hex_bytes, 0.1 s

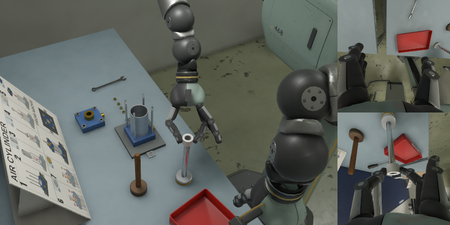R 81 806 686, 5 77 -64, 100 -5 2, 24, tips 0 -23 144, 23 84 143, 0 19 146, -23 78 145. L 193 656 336, 0 100 0, -47 0 88, 126, tips 0 76 145, 23 -74 147, 0 -74 147, -23 -74 147. Base. Camera 996, 3 72 69, 100 -4 0

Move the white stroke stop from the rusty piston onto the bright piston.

8117FE816800800800ED0800800800800800800800800800800800800800800800800800800000800800800800800800800800800800800800800800800
